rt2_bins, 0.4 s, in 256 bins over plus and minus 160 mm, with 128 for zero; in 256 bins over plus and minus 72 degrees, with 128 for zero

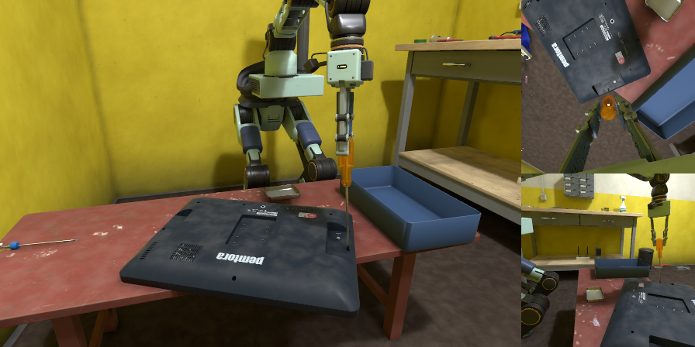R 755 -88 260, 15 -2 -99, -78 62 -13, 32. Camera 1342 -416 443, -91 22 -36, 24 97 -1

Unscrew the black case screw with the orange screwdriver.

0 135 126 129 117 135 213 255
